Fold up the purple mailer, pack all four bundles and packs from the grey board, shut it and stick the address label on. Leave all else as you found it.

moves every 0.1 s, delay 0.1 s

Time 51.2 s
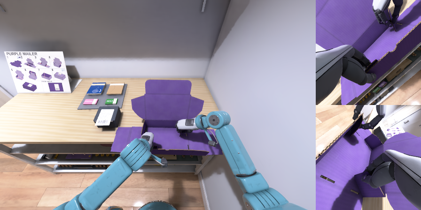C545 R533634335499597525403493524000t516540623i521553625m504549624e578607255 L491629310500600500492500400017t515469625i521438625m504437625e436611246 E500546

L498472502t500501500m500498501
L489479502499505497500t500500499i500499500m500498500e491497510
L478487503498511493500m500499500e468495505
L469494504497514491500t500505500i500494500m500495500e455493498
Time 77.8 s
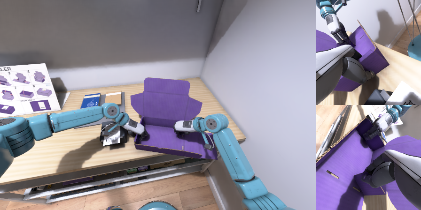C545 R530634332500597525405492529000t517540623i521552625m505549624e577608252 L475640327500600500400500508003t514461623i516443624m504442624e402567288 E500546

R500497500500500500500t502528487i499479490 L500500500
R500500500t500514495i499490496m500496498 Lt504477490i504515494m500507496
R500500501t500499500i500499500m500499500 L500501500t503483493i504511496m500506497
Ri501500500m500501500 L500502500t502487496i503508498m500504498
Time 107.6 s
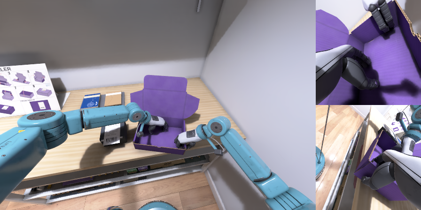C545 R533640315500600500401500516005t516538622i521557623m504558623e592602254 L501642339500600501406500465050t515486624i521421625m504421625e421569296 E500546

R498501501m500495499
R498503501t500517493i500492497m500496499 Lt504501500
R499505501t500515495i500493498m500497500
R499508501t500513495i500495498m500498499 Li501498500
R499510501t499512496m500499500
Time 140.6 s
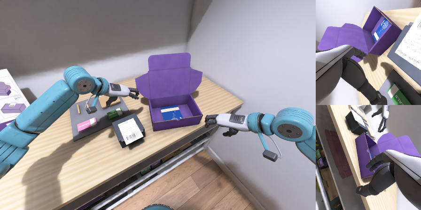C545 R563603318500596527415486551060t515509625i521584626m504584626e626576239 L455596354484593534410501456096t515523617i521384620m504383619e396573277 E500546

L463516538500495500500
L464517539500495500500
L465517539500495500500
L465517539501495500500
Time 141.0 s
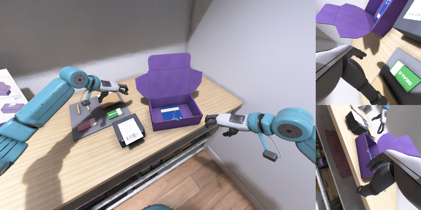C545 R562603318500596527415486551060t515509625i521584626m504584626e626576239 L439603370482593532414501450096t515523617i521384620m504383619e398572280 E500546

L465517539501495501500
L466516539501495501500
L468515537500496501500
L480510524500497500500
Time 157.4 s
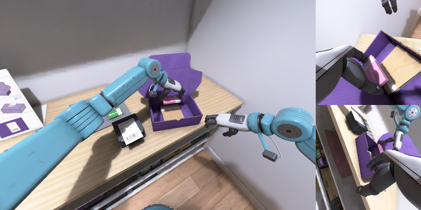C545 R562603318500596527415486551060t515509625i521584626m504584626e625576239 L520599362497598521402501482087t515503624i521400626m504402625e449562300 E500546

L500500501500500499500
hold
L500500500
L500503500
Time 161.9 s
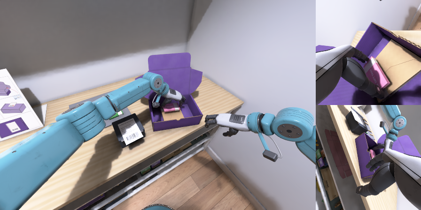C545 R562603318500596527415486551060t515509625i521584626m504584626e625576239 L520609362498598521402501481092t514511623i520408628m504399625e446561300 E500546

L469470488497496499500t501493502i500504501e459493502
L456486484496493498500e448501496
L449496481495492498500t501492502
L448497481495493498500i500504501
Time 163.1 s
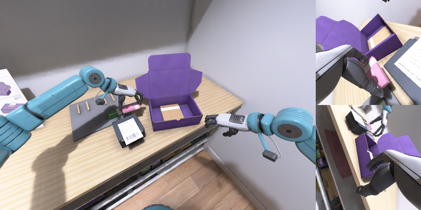C545 R562603318500596527415486551060t515509625i521584626m504584626e626577239 L462604353500600506411503455089t515507625i520405627m504400625e397564284 E500546

L448516511497493499500t500492501
L450516511497494499500
L467510507498496500500
L488504503
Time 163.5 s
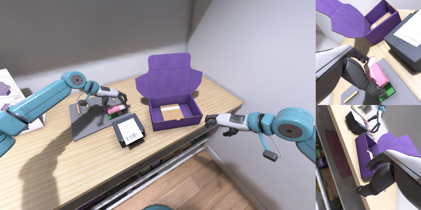C545 R563603318500596527415486551060t515509625i521584626m504584626e626576239 L441611358502600502415502447088t514505624i521404627m504400625e393565280 E500546

Lt501494502i499501500
hold
hold
Li500501499
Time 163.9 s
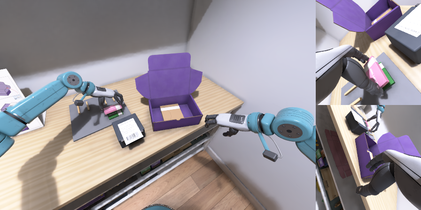C545 R562603318500596527415486551060t515509625i521584626m504584626e626576239 L440611358501600501415502447089t515506625i521403627m504400625e393564280 E500546

Lt501499500i500493498m500503500
Lt501502500m500505500
Li501494498m500505500
Lt500502499m500505500
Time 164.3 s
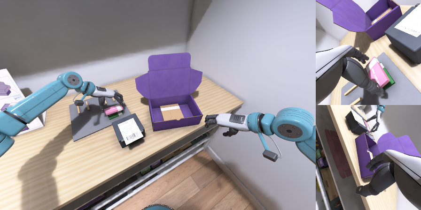C545 R562603318500596527415486551060t515509625i521584626m504584626e626576239 L440611358501600501415502447090t515507625i521399626m504404625e393564280 E500546

Lt500502500m500505500
Li500496499m500505500
Lm500505500
Lm500505500
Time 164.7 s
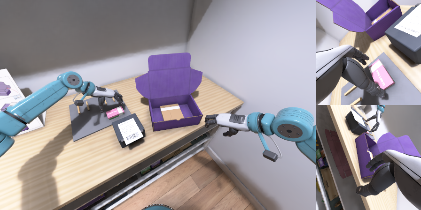C545 R562603318500596527415486551060t515509625i521584626m504584626e626576239 L440611358501600501415502447089t515509624i521398625m504411625e393564280 E500546

Lm500505500
Lm500505500
Lm500505500
Lm500505500
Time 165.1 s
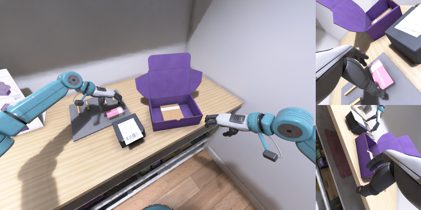C545 R562603318500596527415486551060t515509625i521584626m504584626e626576239 L440611358501600501415502447087t516509624i521396625m504417625e393564280 E500546

Lm500505500
Lm500505500
Lm500505500
Lm500505500
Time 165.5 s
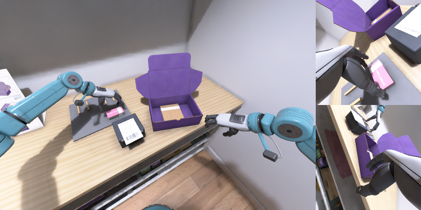C545 R562603318500596527415486551060t515509625i521584626m504584626e626576239 L440611358501600501415502447084t516509624i521396625m504423625e393564280 E500546

Lm500505500
Lm500505500
Lm500505500
Lm500505500
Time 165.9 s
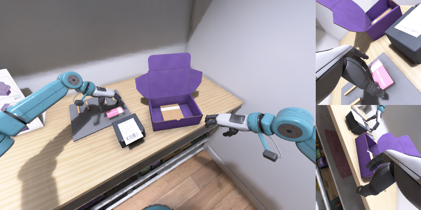C545 R562603318500596527415486551060t515509625i521584626m504584626e626576239 L440611358501600501415502447081t516509624i521396625m504429625e393564280 E500546

Lm500505500
Lm500505500
Lm500505500
Lm500505500
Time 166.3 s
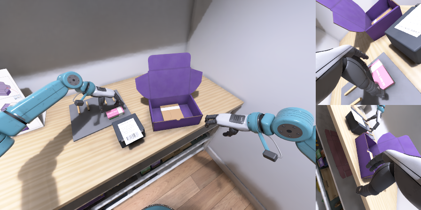C545 R562603318500596527415486551060t515509625i521584626m504584626e626576239 L440611358501600501415502447078t516509624i521396625m504436625e393564280 E500546

Lm500505500
Lm500505500
Lm500505500
Lm500505500
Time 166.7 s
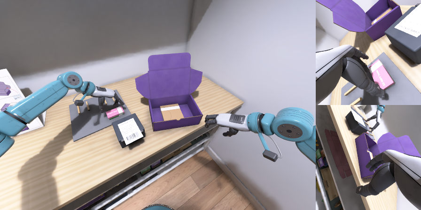C545 R562603318500596527415486551060t515509625i521584626m504584626e626576239 L440611358501600501415502447075t516509624i521396625m504442625e393564280 E500546

Lm500505500
Lm500506500
Lt500496501i500502500m500501499
Lt500491502i500505502m500501499
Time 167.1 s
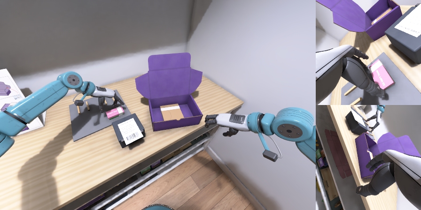C545 R562603318500596527415486551060t515509625i521584626m504584626e626576239 L440611358501600501415502447070t516508624i521397625m504448625e393564280 E500546

Lt500494500i500504500m500502500
Li500505500
Lt499499499
Lt499497500i500504500
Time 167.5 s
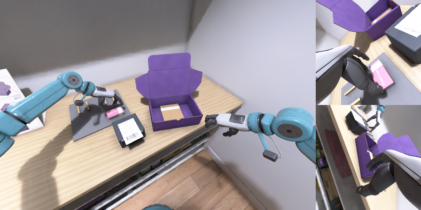C545 R562603318500596527415486551060t515509625i521584626m504584626e626576239 L440611358501600501415502447059t515501624i521404625m504450625e393564280 E500546

Lt500495500i500504500
Li500504500
Lt500496500i500504500
Lt500495500i500504500
Lt500495500i500504500
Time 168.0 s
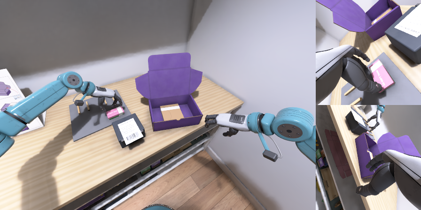C545 R562603318500596527415486551060t515509625i521584626m504584626e626576239 L440611358501600501415502447050t515495625i521410626m504450625e393564280 E500546

Lt500494500i500504500
Lt500494500i500504500
Lt500493500i500504500
Lt500493500i500505500
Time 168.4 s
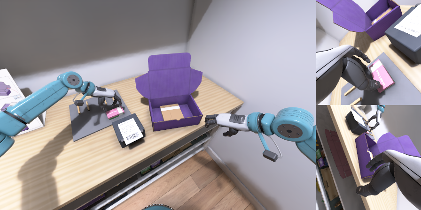C545 R562603318500596527415486551060t515509625i521584626m504584626e626576239 L440611358501600501415502447040t515488625i521415625m504450625e393564280 E500546

Lt500493500i500505500
Lt500493500i500505500
Lt500494500i500505500
Lt500494500i500505500
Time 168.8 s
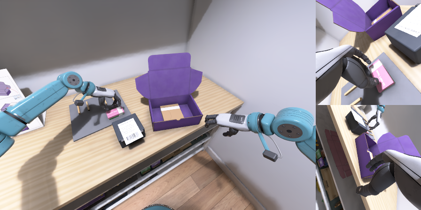C545 R562603318500596527415486551060t515509625i521584626m504584626e626576239 L440611358501600501415502447029t516479625i521421625m504450625e393564280 E500546

Lt500494500i500505500
Lt500494500i500505500
Lt500494500i500505500
L502498499500501500500t499494500i500505500
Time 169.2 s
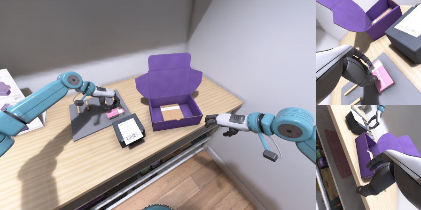C545 R562603318500596527415486551060t515509625i521584626m504584626e626576239 L440611358501600501415502447019t516472625i521427626m504450625e393564280 E500546

L510488494502505501500t499494500i500506500
L520476489505509502500t500494500i500506500
L530472484507513503500t500494500i500506500
L537474481508515503500t500494500i500506500
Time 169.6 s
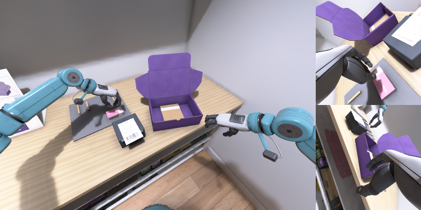C545 R562603318500596527415486551060t515509625i521584626m504584626e626576239 L447603354499600507410502457008t515465625i521435626m504450625e392563280 E500546

L543480485507514503500t500494500i500506500e507494509
L547486492505511502500t500494500i500506500
L551493501503507501500t500495500i500506500
L553499508502504500500i500506500
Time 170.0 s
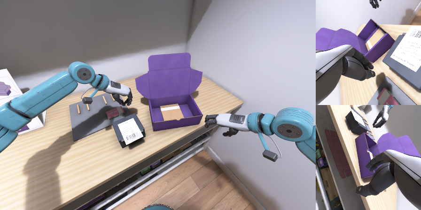C545 R562603318500596527415486551060t515509625i521584626m504584626e626576239 L467597351497599516404502473000t515459625i521442626m504450625e399561286 E500546

L554502511502503500500i500506500
L554502511502503500500t500499499
L554502511t500495498i500503498m500501499
L553502512501502501500t500493498i500503498m500502499
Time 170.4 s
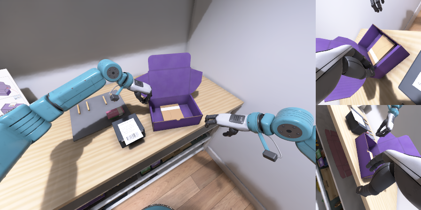C545 R562603318500596527415486551060t515509625i521584626m504584626e626576239 L490598356498598518403502477000t515458625i521447626m504450625e416562295 E500546

L553502511502503501500t500495498m500501499
L554503511i500502499e549492512
L554502511502502500500e552490509
L550502511502502500500e552489505
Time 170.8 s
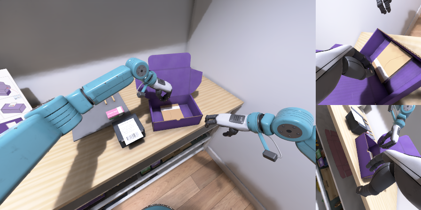C545 R562603318501596527415486551060t515509625i521584626m504584626e626576239 L513599360497598519402501480000t515457624i521446625m504450625e438559301 E500546

L531502507
L511500503
L499500501501500500500
L499500500
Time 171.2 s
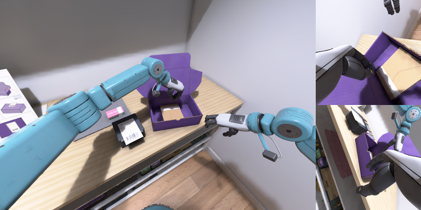C545 R563603318500596527415486551060t515509625i521584626m504584626e626576239 L521599362497598520402501481000t515457624i521446625m504450625e447557301 E500546

L497500499t500497499
L481499492500498500500t500511503i500489503m500487504
L463498485500495500500t500537503i501466503m499462504
L454498481500494499500t500553499i500452499m500451501
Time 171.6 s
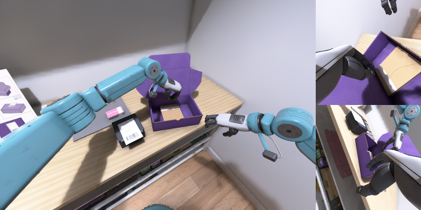C545 R562603318500596527415486551060t515509625i521584626m504584626e625576239 L513599359496598521402501478021t515469627i521432628m503434629e436559301 E500546

L454498480499494499500t500544496i500461496
L454498480499494500500m501481496
L454499481499494501500m501490497
L452501486499494500500
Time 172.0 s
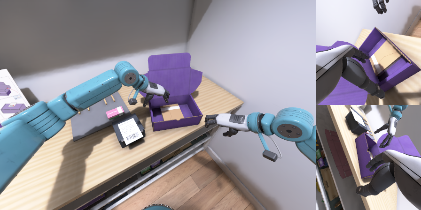C545 R562603318500596527415486551060t515509625i521584626m504584626e626576239 L494598351495598521405502469096t515512623i521396625m504397626e415563295 E500546

L451503492499494500500
L451507500499494500500e465498481
L453509507500494500500e471497483
L453512511500494500500
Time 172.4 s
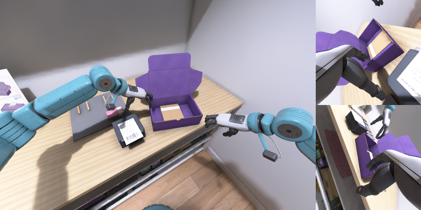C545 R562603318500596527415486551060t515509625i521584626m504584626e626576239 L473600350494598520408502461096t515513623i521395625m504393625e400563286 E500546

L453512512499494500500
L452512512499494501500
L453512512500494501500
L453512512500494500500
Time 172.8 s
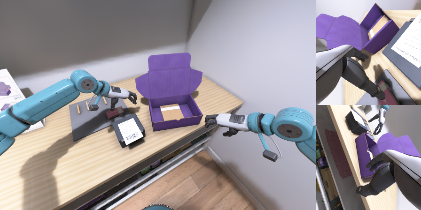C545 R562603318500596527415486551060t515509625i521584626m504584626e626576239 L453605355491598519412501453096t515513623i521395625m504393625e392563280 E500546

L456511511500495500500
L472506507
L490503502
L500500500500499500500
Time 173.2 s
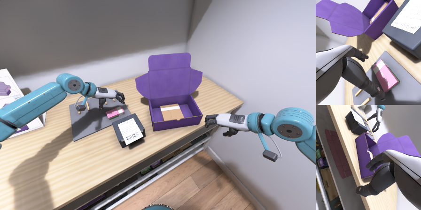C545 R563603318500596527415486551060t515509625i521584626m504584626e626576239 L441608358491598518414501449096t515513623i521395625m504393625e389563276 E500546

hold
L500500500
L500503500
L502517500
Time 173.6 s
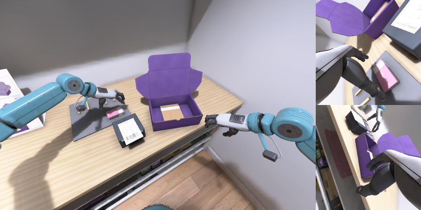C545 R562603318500596527415486551060t515509625i521584626m504584626e626576239 L441609358491598518414501449096t515513623i521395625m504393625e389563276 E500546

L504531500
L503532500
L501523500
L500512500
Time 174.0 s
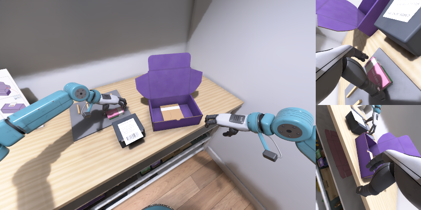C545 R562603318500596527415486551060t515509625i521584626m504584626e626576239 L442620358491598518414501449096t515513623i521395625m504393625e391568276 E500546

L500504500
hold
Lt500497501i500503501m500502500
Lt500495502i500505501m500504501
Lm500505500
